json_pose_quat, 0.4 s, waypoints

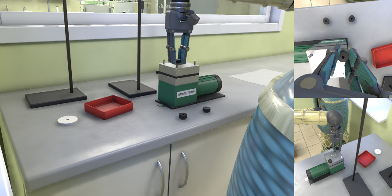R 664 -261 178, 1 0 -100, 37 93 0, 21. Camera 33 302 320, 77 -54 -32, -57 -82 2
{"arm": {"position": [0.664, -0.261, 0.178], "rotation": [0.004, 0.188, 0.982, 0.001], "gripper": 0.021}}

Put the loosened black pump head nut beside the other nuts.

{"arm": {"position": [0.662, -0.261, 0.196], "rotation": [0.005, 0.246, 0.969, 0.001], "gripper": 0.000}}
